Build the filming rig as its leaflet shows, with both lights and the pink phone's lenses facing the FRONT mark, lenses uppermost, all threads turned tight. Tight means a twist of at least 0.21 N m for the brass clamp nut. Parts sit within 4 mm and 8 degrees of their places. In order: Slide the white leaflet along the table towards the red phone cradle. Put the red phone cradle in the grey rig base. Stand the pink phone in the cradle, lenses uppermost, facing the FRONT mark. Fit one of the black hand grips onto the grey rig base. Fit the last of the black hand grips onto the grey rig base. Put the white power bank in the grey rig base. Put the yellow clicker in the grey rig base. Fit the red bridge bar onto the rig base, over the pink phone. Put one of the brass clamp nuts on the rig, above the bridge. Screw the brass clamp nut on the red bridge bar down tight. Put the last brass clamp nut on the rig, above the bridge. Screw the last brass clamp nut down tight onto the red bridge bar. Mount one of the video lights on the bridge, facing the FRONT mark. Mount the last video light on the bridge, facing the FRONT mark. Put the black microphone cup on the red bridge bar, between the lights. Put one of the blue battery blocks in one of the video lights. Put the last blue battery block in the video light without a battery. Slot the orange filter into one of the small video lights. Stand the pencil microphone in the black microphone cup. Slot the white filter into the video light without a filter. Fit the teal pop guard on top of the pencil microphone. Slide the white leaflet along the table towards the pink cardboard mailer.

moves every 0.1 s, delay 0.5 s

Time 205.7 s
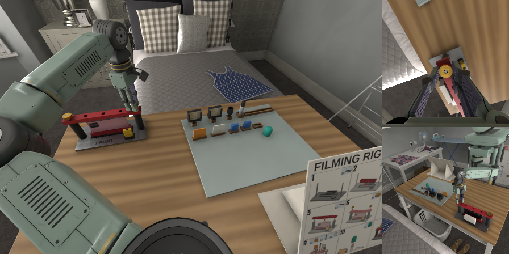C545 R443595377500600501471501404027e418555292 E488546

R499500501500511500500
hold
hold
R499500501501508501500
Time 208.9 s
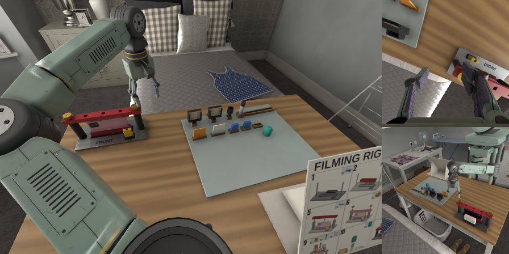C545 R458588377500600500422500437072e423550297 E488546

R509502501500481500500
R509501501500481500500
R510501501500481500500
R510502500500481500500
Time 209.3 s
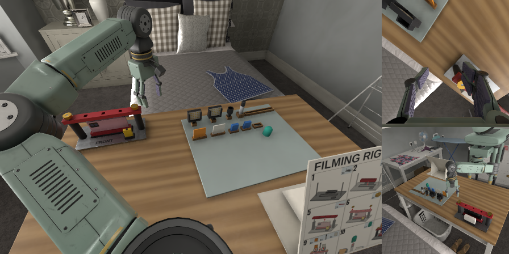C545 R461588378500600500440500420072e424548298 E488546

R510502500500481500500
R509502501501481499500
R509502502501481499500
R509502501500481500500
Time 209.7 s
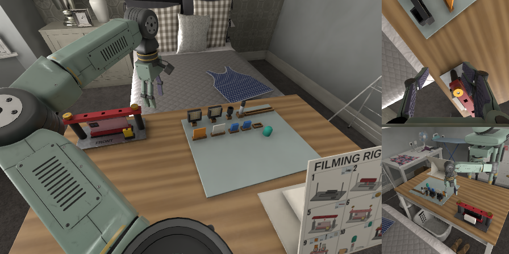C545 R466589378499600500468500405072e426547299 E488546

R509501501500481500500
R509502501500481500500
R509502501500481500500e505492502
R510502501500481500500
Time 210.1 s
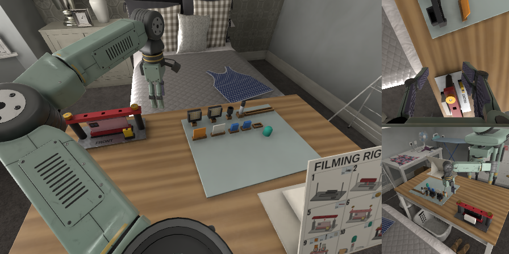C545 R469590378500600500492500400072e427545300 E488546

R510502501500481500500e504498503
R509503500500481500500e501508506
R509502501500481500500e501508506
R510502501500481500500
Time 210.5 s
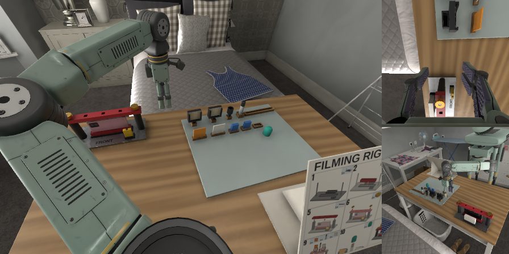C545 R474591379500600500524500403072e429543301 E488546

R510502501500481500500
R509502501500481500500
R509502501500480499500
R509502501500480500500e503503505
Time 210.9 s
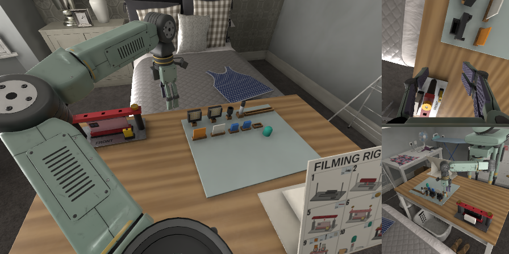C545 R478592379499600500550500413072e431543302 E488546

R509502501500481500500e501509507
R509503501500481500500e502506506
R509503501500481500500
R510502500500481500500
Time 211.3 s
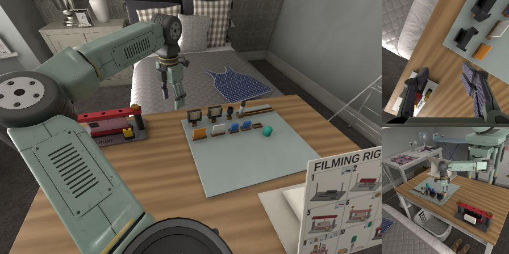C545 R482593379499600500572500431072e433542304 E488546

R510502501500481500500
R509503501500481500500
R509503501500481500500e502507506
R509502501500481499500e501511507
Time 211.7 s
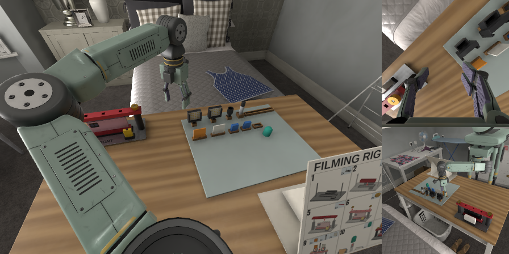C545 R485594380500600500589500455072e434544306 E488546

R509503501500481499500e502506505
R509503501500481500500
R509502500500481500500
R510504501500483500500
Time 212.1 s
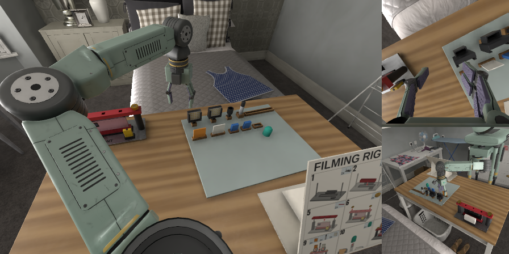C545 R489595380499600500598500482072e436542308 E488546

R520511502500489500500
R528516502500495500500
R521513502
R508505501
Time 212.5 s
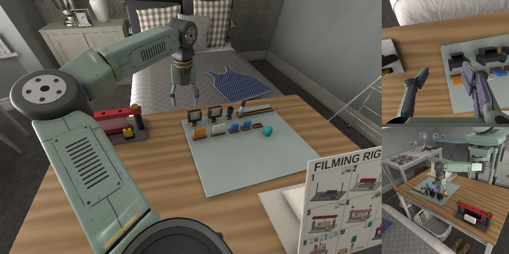C545 R493596380500600499600500507072e437545310 E488546

hold
hold
R500506498501501500500
R501512496
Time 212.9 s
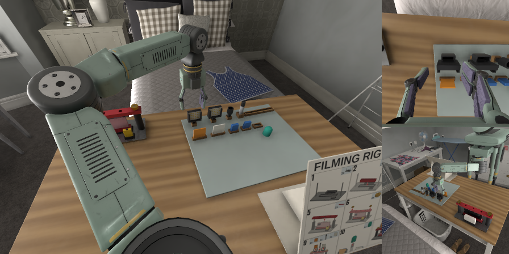C545 R502601381500600499597500524072e441545313 E488546

R500516497
R500517499
R500516500
R500514500
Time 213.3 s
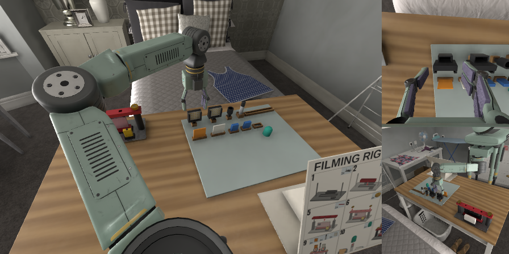C545 R503601381500600500597500524072e442545314 E488546

R500508500
hold
hold
R500500500500500500477
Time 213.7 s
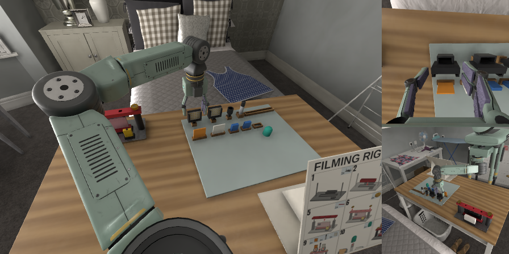C545 R503607380500600500597500523072e441547314 E488546

hold
hold
hold
hold
hold
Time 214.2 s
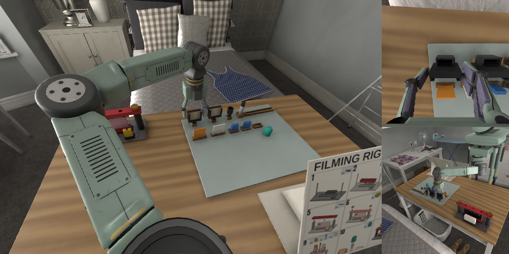C545 R503611380500600500597500523072e440549315 E488546

hold
hold
hold
hold
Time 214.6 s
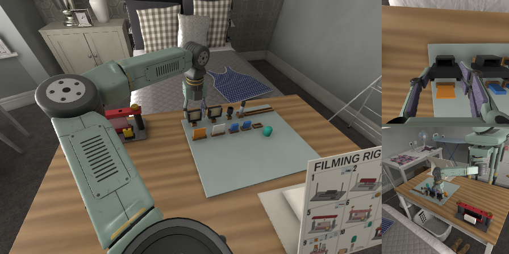C545 R503611380500600500597500523060e440549315 E488546

R500486500
R499472500
R493458499
R485453498
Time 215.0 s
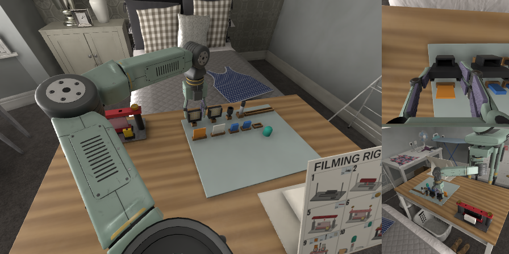C545 R503611380500600500597500523059e440549315 E488546

R474455496
R465461494
R458469493
R453473493
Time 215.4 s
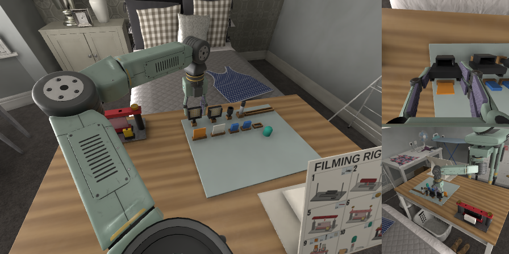C545 R503605380500600500597500523059e441546314 E488546

R451480492499501501500
R448483492
R448486492
R447488492
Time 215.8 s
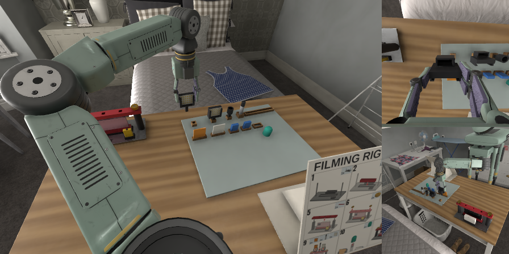C545 R493587379501600501597499523059e438539307 E488546

R447491492500501500500
R446492492
R446493492
R445494491
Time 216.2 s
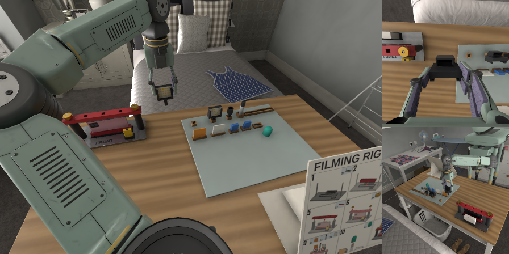C545 R472577376500600500597500522059e431537298 E488546

R446496491500501501500
R447497492
R445499492
R447501492
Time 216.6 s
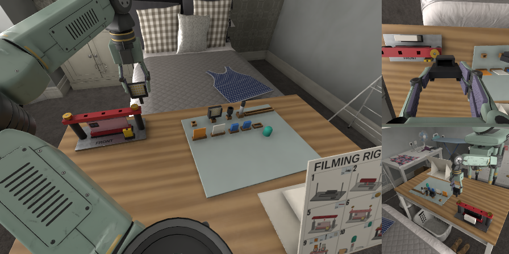C545 R450573373501600500598499521059e424537289 E488546

R451505492
R455509493
R464519494
R473525496
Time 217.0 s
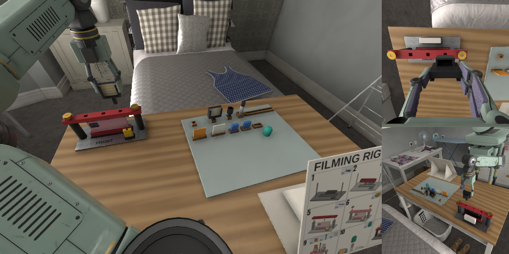C545 R429571370500600500598500521059e421538284 E488546

R485519498
hold
R500500500
R500499500
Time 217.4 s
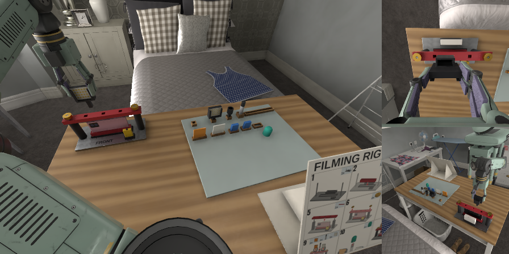C545 R405573366501600500598499521059e418541282 E488546

R500500500
R501503500500501500500
R501507501
R500508501
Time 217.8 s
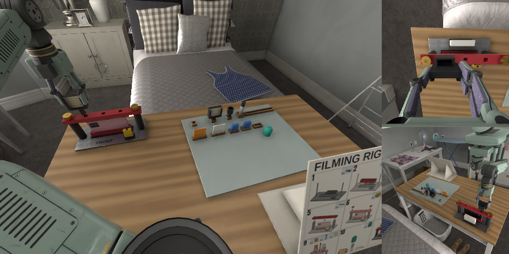C545 R398580365500600500598500521059e416545280 E488546

R500506500
R500503499
hold
hold
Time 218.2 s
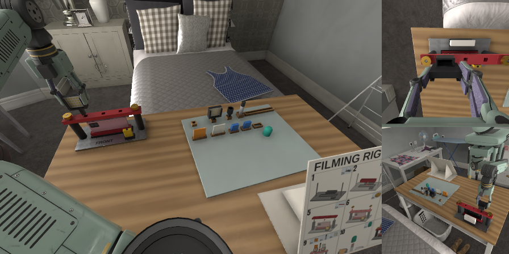C545 R398581365500600500598500520059e416545280 E488546

hold
R500503500
R500506500
R500507500
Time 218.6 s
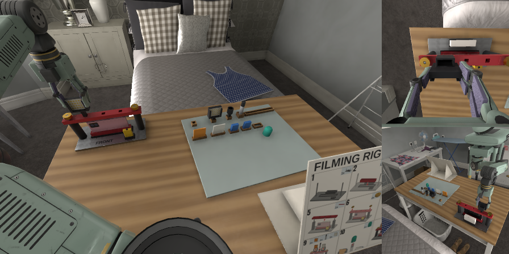C545 R398583365500600500598500520059e415546280 E488546

R500505500500500500510
R500503500500500500509
hold
hold
hold
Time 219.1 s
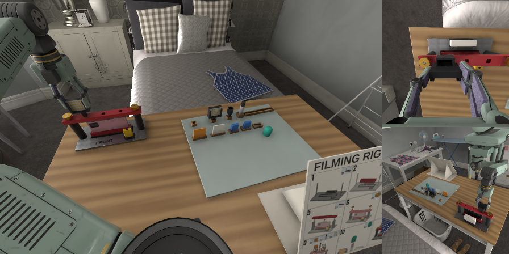C545 R398585365500600500598500520059e415547280 E488546

hold
R500486500
R503472501
R517467503
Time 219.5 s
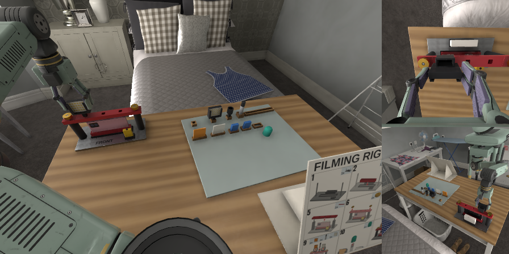C545 R398586365500600500598500520068e414548279 E488546

R532473506500500500504
R545485508
R552496509
R555504510
R555506510
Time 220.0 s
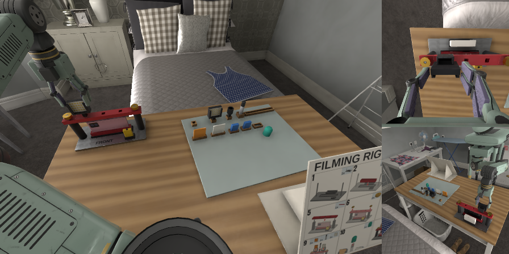C545 R398580365500600500598500520068e416545280 E488546

R554507509499499499500
R555508509
R554510510e508502517
R554510510e509503518
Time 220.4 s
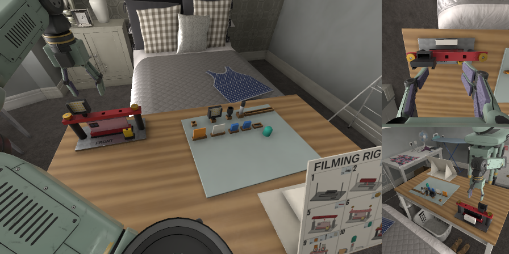C545 R415573368499600500598501520072e419540282 E488546

R553511510501499499500e510502519
R553511509
R553511509
R554511510
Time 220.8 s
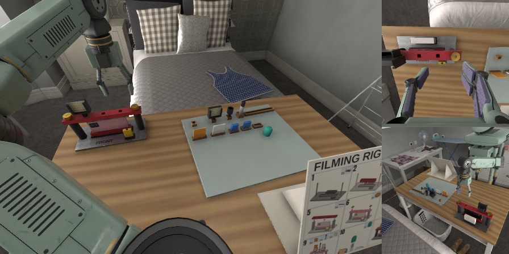C545 R439576372500600500598501521072e422539287 E488546

R553512510500499500500
R553512509
R554513509
R554513509500500499500
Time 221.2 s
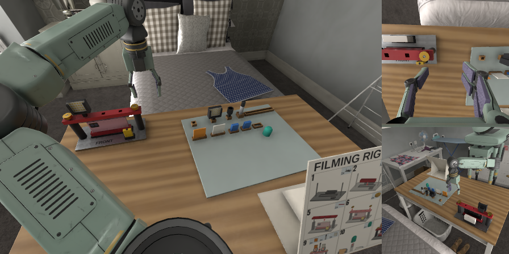C545 R462581375500600500598500522072e426540295 E488546

R552514509
R552514509
R549515509
R544515508
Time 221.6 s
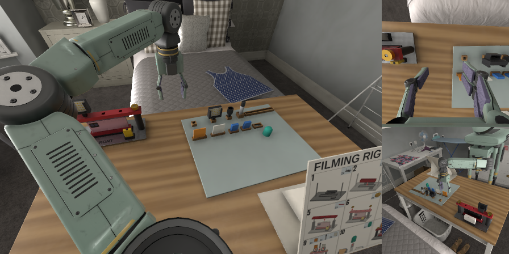C545 R484586379499600500597501523072e435540305 E488546

R540519507
R534520506501499500500
R521514504
hold
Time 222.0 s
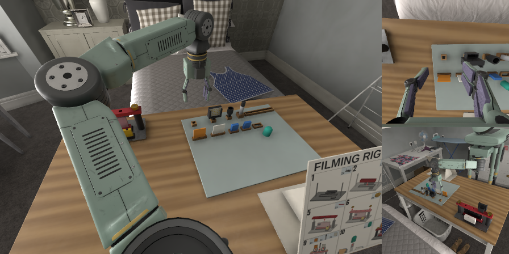C545 R507592383500600499597500523072e447542316 E488546

R500500500
hold
R500501500
R500506500500500499500
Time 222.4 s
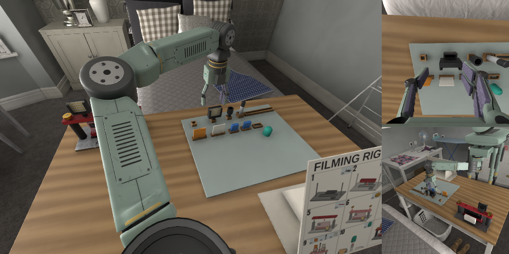C545 R524600385500600499597500523072e459545324 E488546

R500512500
R499517500
R500518500
R500517500
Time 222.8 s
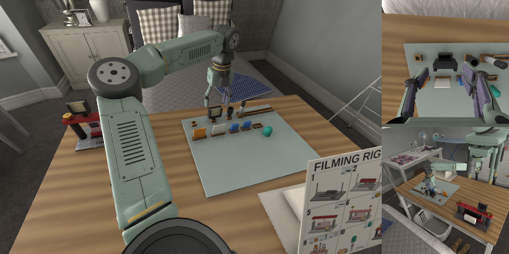C545 R526601386500600500597500524072e460545325 E488546

R500514500
R500508500
hold
hold
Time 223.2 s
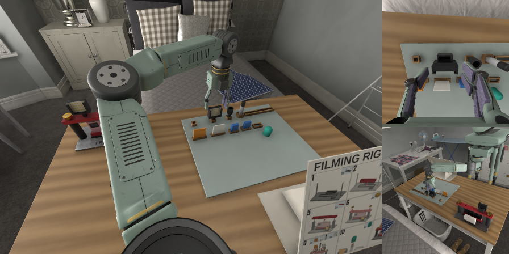C545 R526605386501600500597499524072e459547325 E488546

R500500500500500500477
hold
hold
hold
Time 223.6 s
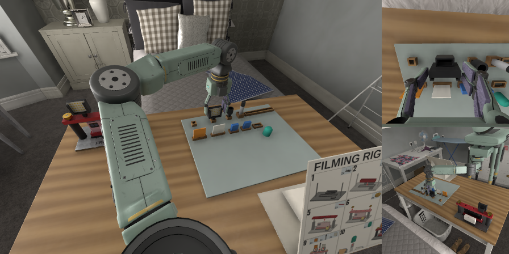C545 R526611386501600500597499524072e458550326 E488546

hold
hold
hold
hold
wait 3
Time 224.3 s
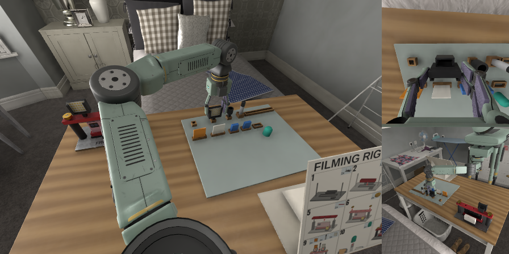C545 R526611386501600500597499524064e458550326 E488546

hold
hold
hold
R500487500
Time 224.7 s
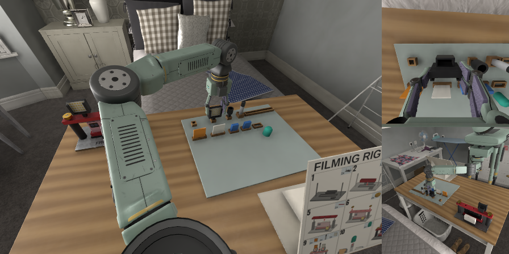C545 R526611386501600500597499524060e458550326 E488546

R497474499
R484466497
R468466495
R458470494
R453475493
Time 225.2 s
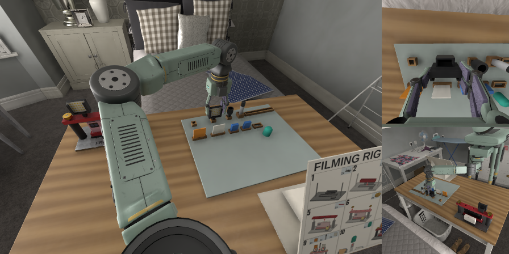C545 R526611386501600500597499524059e458550326 E488546

R453478492499501500500
R452480492
R450480492
R450481492500501500500
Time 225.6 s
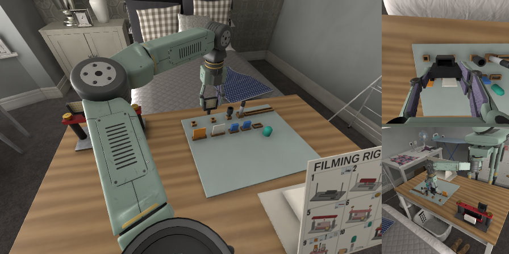C545 R517597384501600501597499524059e454544322 E488546

R451482492e478499478
R449483492
R449483492
R449483492
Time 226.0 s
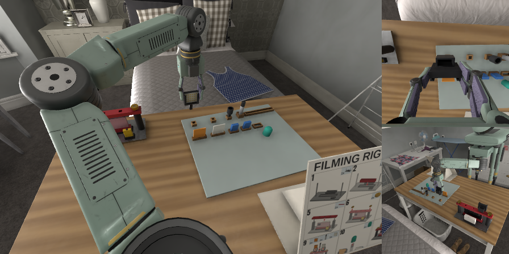C545 R497588381501600500597499523059e443540312 E488546

R451485492500501500500
R449487492
R448489491
R448492492
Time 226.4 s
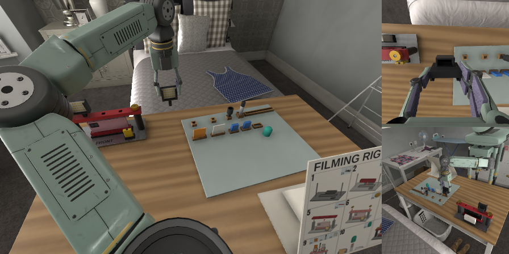C545 R475580378502600500598498522059e433539302 E488546

R452498493
R455504493
R465516494500501500500
R474525495
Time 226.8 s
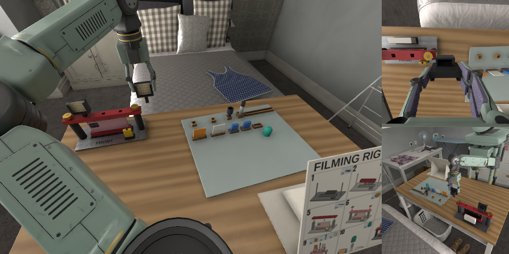C545 R454574375502600501598498521059e426538294 E488546

R486519498
hold
R501500500
hold
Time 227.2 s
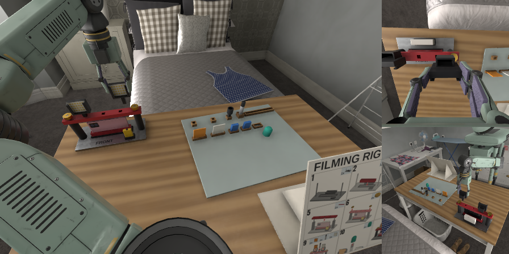C545 R434574372502600500598498521059e422540287 E488546

hold
hold
R499503501
R499507502
